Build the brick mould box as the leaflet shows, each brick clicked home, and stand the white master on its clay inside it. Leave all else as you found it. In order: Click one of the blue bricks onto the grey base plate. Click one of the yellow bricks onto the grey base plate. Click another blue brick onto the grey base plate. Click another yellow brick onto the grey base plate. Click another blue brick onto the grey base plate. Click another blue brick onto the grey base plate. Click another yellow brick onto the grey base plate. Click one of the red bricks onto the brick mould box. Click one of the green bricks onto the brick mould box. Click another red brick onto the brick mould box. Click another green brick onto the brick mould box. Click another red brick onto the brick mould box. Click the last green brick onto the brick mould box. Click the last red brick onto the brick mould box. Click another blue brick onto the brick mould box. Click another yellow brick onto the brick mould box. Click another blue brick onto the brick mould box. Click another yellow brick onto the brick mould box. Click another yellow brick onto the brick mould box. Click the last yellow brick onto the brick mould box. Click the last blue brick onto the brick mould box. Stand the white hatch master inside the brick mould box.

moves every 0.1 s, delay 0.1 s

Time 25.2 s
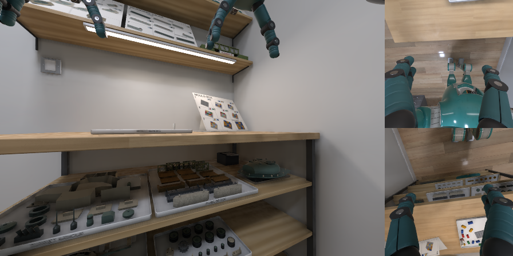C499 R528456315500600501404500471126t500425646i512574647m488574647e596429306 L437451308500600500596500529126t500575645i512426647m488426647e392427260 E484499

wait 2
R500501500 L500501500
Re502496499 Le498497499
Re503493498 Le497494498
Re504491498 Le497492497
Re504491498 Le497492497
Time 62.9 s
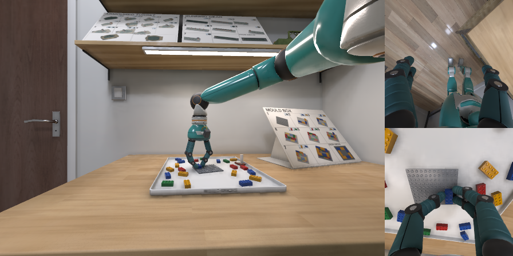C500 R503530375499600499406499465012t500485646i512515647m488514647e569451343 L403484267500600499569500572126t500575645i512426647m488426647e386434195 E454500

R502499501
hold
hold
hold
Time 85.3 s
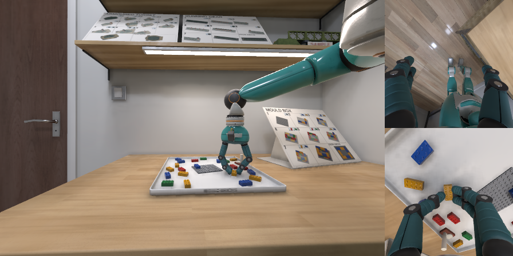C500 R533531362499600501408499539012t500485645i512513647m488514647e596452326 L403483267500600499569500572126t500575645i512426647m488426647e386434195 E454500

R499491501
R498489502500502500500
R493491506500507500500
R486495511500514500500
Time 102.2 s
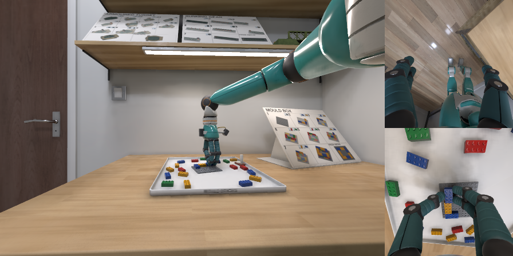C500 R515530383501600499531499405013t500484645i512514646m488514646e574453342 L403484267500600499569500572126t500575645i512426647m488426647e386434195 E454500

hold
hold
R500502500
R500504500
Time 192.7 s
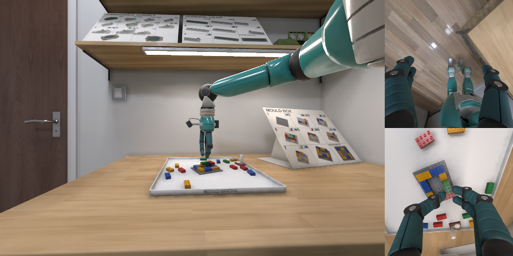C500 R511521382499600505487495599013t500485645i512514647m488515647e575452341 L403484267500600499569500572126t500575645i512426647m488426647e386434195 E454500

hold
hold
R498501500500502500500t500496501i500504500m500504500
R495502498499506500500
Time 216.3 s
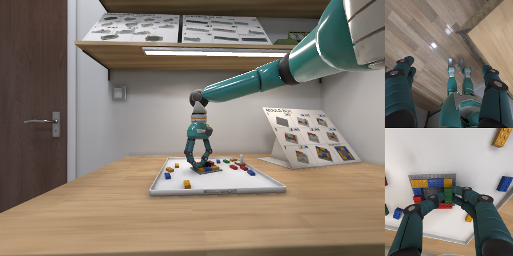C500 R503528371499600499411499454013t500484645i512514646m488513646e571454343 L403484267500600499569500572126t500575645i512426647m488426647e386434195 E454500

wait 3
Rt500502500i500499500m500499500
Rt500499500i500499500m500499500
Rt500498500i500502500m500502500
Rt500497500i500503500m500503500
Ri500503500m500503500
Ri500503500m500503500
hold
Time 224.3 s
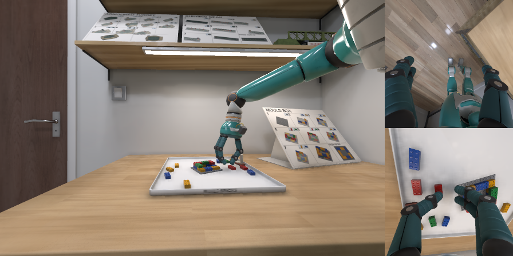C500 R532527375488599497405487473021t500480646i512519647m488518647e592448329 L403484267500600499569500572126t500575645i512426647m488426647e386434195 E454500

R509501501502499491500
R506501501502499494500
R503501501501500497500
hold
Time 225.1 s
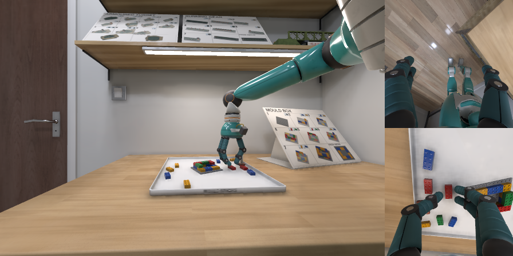C500 R535528376499600500404499472021t500480646i512519647m488518647e591448329 L403484267500600499569500572126t500575645i512426647m488426647e386434195 E454500

R500507500500501500500
R500508500
R500508500
R500507500
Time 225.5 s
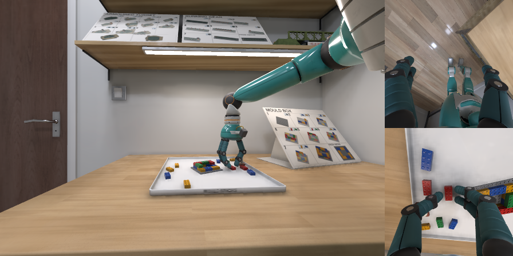C500 R535531376499600500404499473021t500480646i512519647m488518647e590449330 L403484267500600499569500572126t500575645i512426647m488426647e386434195 E454500

R500505500
R500504500
hold
hold
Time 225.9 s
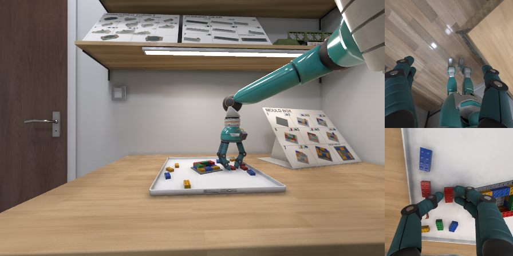C500 R535532376499600500404499473021t500481645i512519647m488518647e590449330 L403484267500600500569500572126t500575645i512426647m488426647e386434195 E454500

R499502500t500505500i500494500m500495500
R499501500
Rm500495500
Rt500505500i500494500m500494500
Rt500502499i500498499m500498499
R500501500t500505498i500496498m500497498
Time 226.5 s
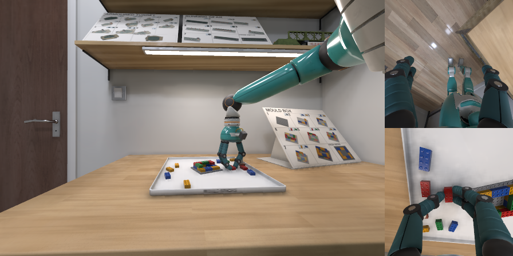C500 R535532376499600500404499473013t500484646i512514647m488514647e590449330 L403484267500600500569500572126t500575645i512426647m488426647e386434195 E454500

Rt500507497i500495498m500496498
Ri500495498
Rm500495498
hold
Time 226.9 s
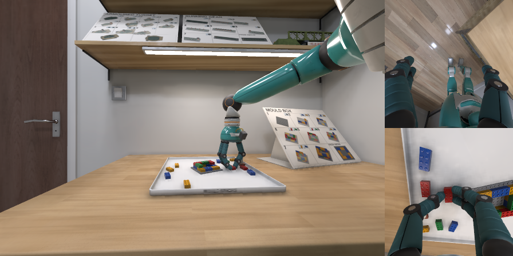C500 R535532376499600500404499473012t500484645i512513647m488514647e590449330 L403484267500600499569500572126t500575645i512426647m488426647e386434195 E454500

hold
R500498499
R500495499
R499489500
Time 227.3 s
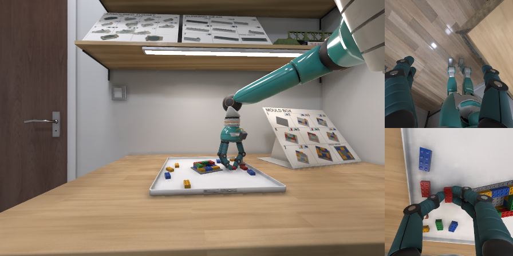C500 R535531376499600500404499473012t500484645i512513647m488513646e590449330 L403484267500600499569500572126t500575645i512426647m488426647e386434195 E454500

R496485500500498500500
R485486499500494500500
R475490498500491500500
R470495497500489500500
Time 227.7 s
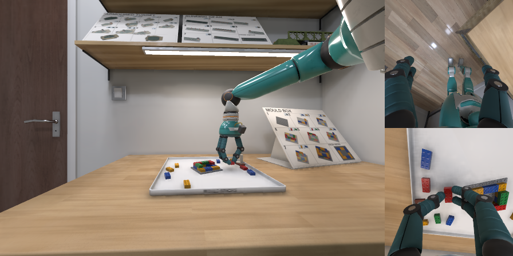C500 R531525375499600500406499467012t500484645i512513647m488513646e588449332 L403484267500600500569500572126t500575645i512426647m488426647e386434195 E454500

R471499497500489500500
R481501497500493500500
R491501499500497500500
hold
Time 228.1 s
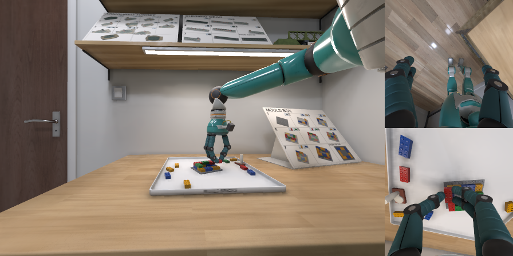C500 R521525374499600500410499455012t500484645i512513647m488513646e583451336 L403484267500600499569500572126t500575645i512426647m488426647e386434195 E454500

hold
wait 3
R501500500
hold
hold
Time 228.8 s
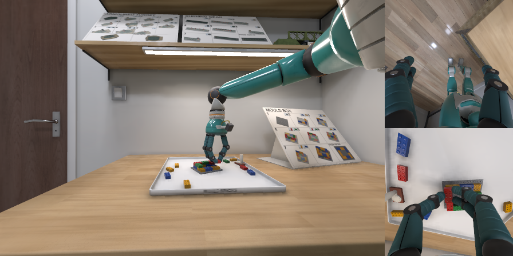C500 R520525374499600500411499455012t500484645i512513647m488513646e583451336 L403484267500600499569500572126t500575645i512426647m488426647e386434195 E454500

hold
R498501501
R496502501500499500500
R497504501
R499506501
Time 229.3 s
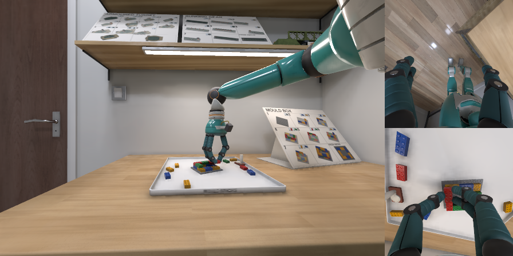C500 R519526374499600500411499454012t500484645i512513647m488513646e582451337 L403484267500600499569500572126t500575645i512426647m488426647e386434195 E454500

R500506500
R500505500t500507497m500496499
hold
hold
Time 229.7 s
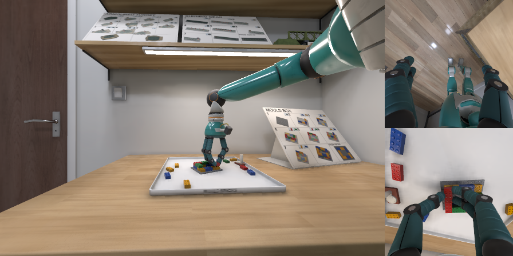C500 R519528375499600500411499454012t500485645i512513647m488513646e582452337 L403484267500600499569500572126t500575645i512426647m488426647e386434195 E454500

hold
R501500501500502500500t500506498m500496499
R501500501500503500500t500505499i500496499
R500502501m500497499
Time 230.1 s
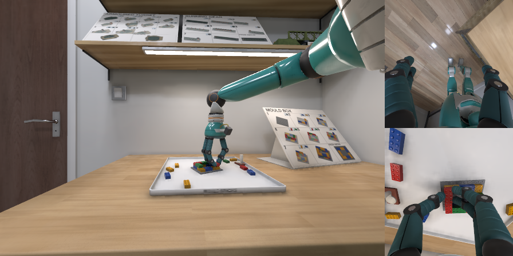C500 R520528375499600500410499456012t500485645i512513647m488514647e582452337 L403484267500600499569500572126t500575645i512426647m488426647e386434195 E454500

R500503500t500504499
R500501500i500497499
R500500500
R500499500m500498499
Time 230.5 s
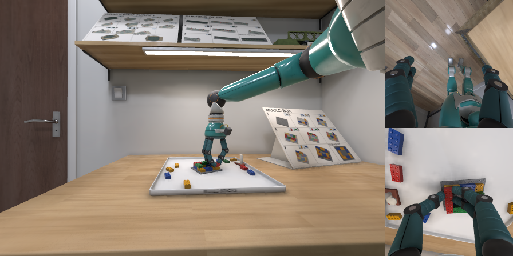C500 R519528375499600500410499457012t500484646i512513647m488514647e582452337 L403484267500600500569500572126t500575645i512426647m488426647e386434195 E454500

R500500500
R501502500
R501503500
R500501500
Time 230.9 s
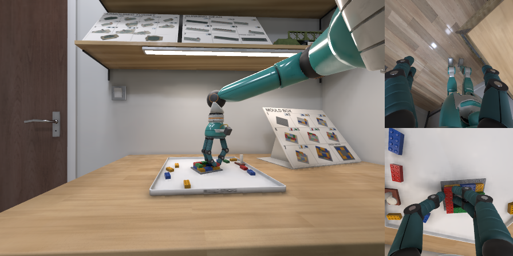C500 R519528375499600500410499457013t500484646i512514647m488514647e582452337 L403484267500600500569500572126t500575645i512426647m488426647e386434195 E454500

R501500500
R502500501
R502500501
hold
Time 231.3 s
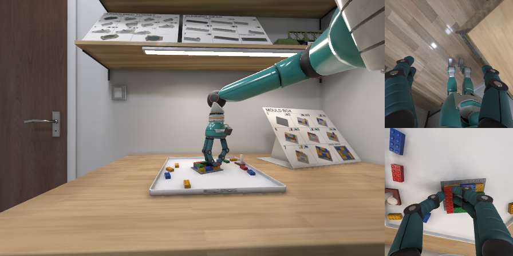C500 R520528375499600500410499457013t500484646i512514647m488514647e582452337 L403484267500600499569500572126t500575645i512426647m488426647e386434195 E454500

hold
Rt500503499i500498500
Rt500501500i500499500m500499500
Rt500499500i500501500m500501500
Rt500498500i500502500m500502500
Rt500496500i500504500m500504500
hold
Ri500503500
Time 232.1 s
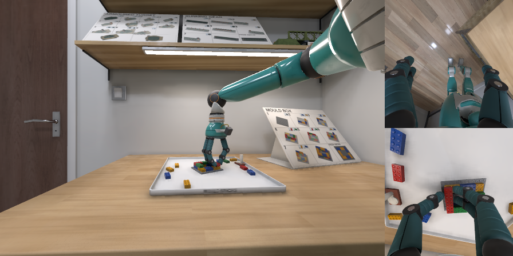C500 R520528375499600500410499457020t500481646i512517647m488518647e582452337 L403484267500600499569500572126t500575645i512426647m488426647e386434195 E454500

hold
R500499500
R501494500500501501500
R502490501499503502500
R503490501498507505500
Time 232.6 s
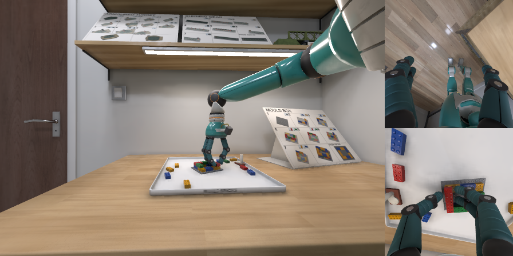C500 R520526375498600500409498458022t500480646i512518647m488519647e583451336 L403484267500600499569500572126t500575645i512426647m488426647e386434195 E454500

R504493501498510507500
R504496501499508505500
hold
hold
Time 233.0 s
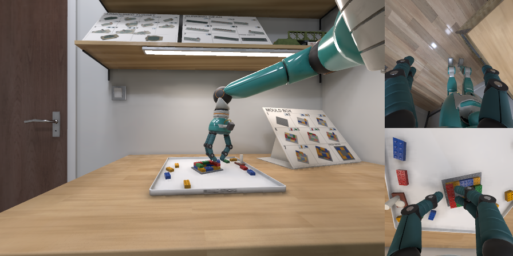C500 R522524376491600498406491468022t500480646i512518647m488519647e586450333 L403484267500600500569500572126t500575645i512426647m488426647e386434195 E454500

hold
R504502501498509506500t500503499i500498499m500498499
R508504502497518511500t500509497i500493498m500493498
R507503501499514509500t500504499i500497499m500497499
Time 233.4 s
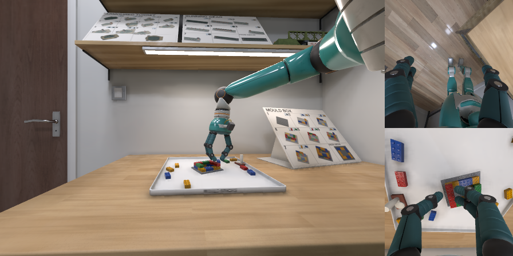C500 R523524376485599497404484477020t500481646i512518647m488518646e589449331 L403484267500600499569500572126t500575645i512426647m488426647e386434195 E454500

R502504499502505504500t500509497i500493498m500493498
R499512499507501502500t500500501i500500501m500500501
R499519499509500501500t500506498i500496499m500496499
R501517499503500500500t500498501i500502501m500502501
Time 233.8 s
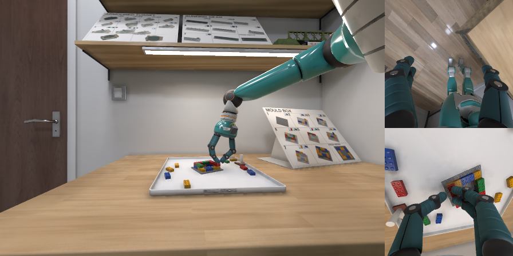C500 R523527376477597505404478484006t500488644i512511644m488511644e592447328 L403484267500600500569500572126t500575645i512426647m488426647e386434195 E454500

R502518501494500498500t500497502i500504504m500504503
R503518502485499496500t500495502i500505505m500506503
R503514502481499495500i500507506m500507504
R503500501490499496500i500507506m500507505
